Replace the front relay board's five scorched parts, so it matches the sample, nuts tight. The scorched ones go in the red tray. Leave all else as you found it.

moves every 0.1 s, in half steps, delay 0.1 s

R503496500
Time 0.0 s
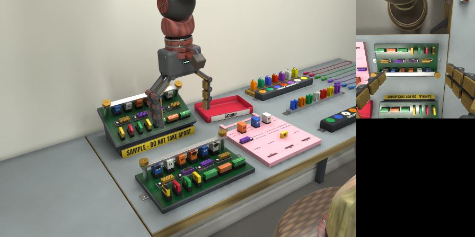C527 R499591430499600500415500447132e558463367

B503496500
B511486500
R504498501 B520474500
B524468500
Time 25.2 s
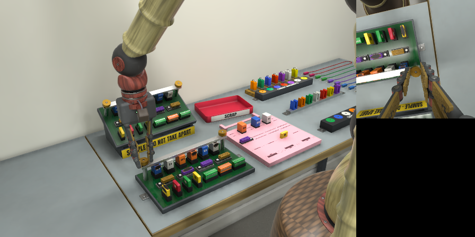C527 R469622434500600500411500454024e533480393

R502496501498378499500
R502496501498378499500
R502496501499378502500
R502496501499380502500
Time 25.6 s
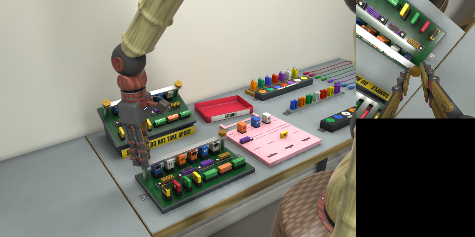C527 R469622434501600500474500403024e533480393

R503496500499380502500
R503496500498380499500
R503496500498380499500
R503496500500380500500
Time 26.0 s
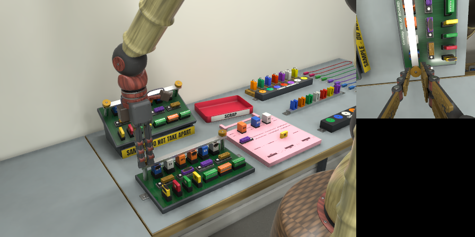C527 R469622434500600500554500416024e533480393

R503496500500380500500
R503496500498378499500
R503496500498378499500
R503496500498380499500
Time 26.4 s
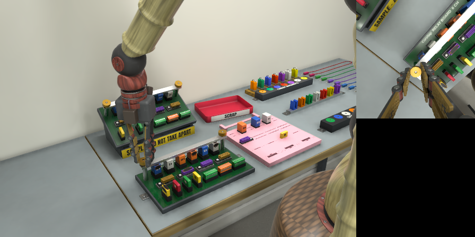C527 R469622434500600500599500484024e533480393

R503496500500380500500
R503496500499390502500
R504496501500430500500
R504496501500472500500
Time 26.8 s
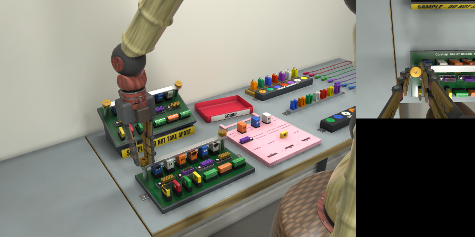C527 R469622434500600500580500560024e533480393

hold
hold
R503496500500500500500
hold
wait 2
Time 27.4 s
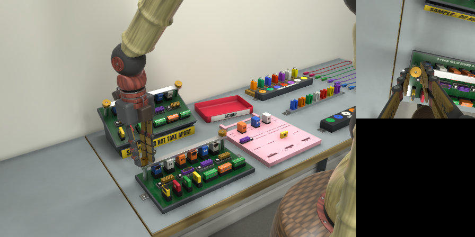C527 R469622434500600500571500570024e533480393

R503496500500500500500
hold
hold
hold
R503496500500500500514
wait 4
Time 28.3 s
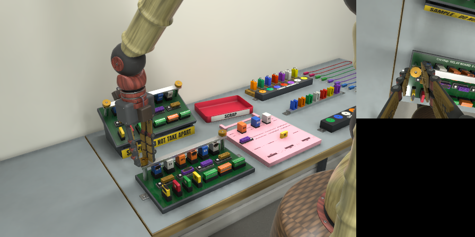C527 R469622434500600500571500570030e533480393

hold
R504498498500502500500
R503496500500534500500
R504496501502576501500
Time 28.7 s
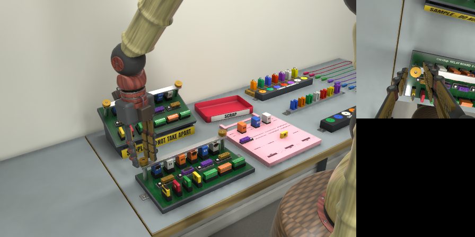C527 R469622434500600500571500570038e533480393

R504496501502606501500
R504496498502614501500
R503496500500616500500
R501496498500614500500
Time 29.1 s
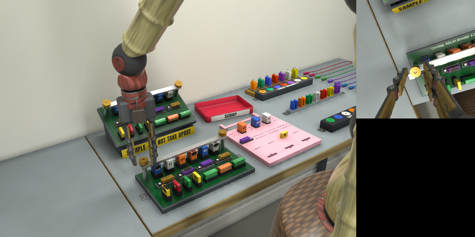C527 R469622434500600500599500515038e533480393

R503498500500614500500
R503498500502614501500
R503496500503616500500
R503496500501616498500
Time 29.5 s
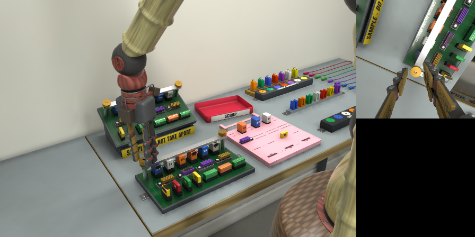C527 R469622434500600500580500440038e533480393

R503496500500614500500
R503498500500614500500
R503496500502614501500
R503496500502616501500
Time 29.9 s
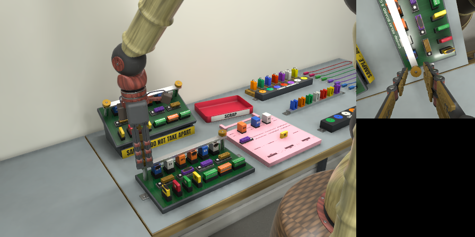C527 R469622434500600500513500401038e533480393

R504496498500616500500
R504498498500616500500
R503498500500614500500
R503498500500614500500
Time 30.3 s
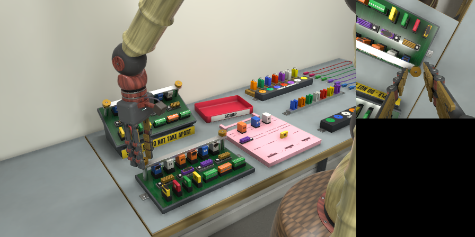C527 R469622434500600500446500416038e533480393

R503496500500614500500
R503496500503614500500
R503496500503614500500
R501496498500616500500
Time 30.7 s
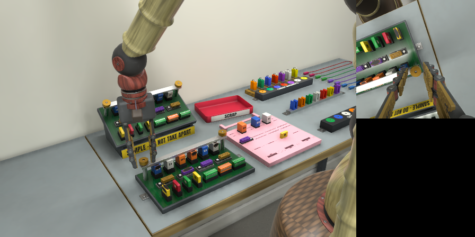C527 R469622434500600500401500489038e533480393

R503496500500616500500
R503496500502614501500
R504496498502614501500
R502496497502614501500
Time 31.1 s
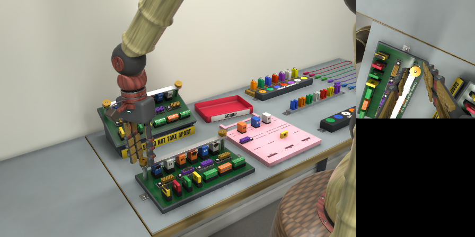C527 R469622434500600500423500563038e533480393

R503498500500584500500
R503498500500540500500
hold
hold
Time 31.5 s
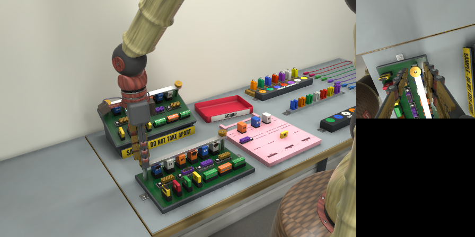C527 R469622434500600500469500595038e533480393

hold
hold
R503496500500500500476
hold
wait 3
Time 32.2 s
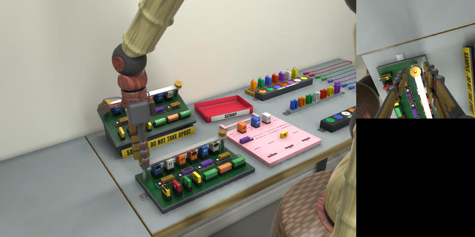C527 R469622434500600500469500595037e533480393

hold
hold
hold
hold
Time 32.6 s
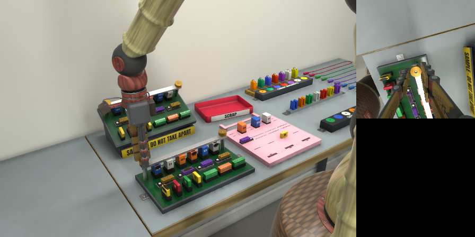C527 R469622434500600500469500595025e533480393

hold
R502496501500488500500
R502496501500448500500
R502496501500408500500
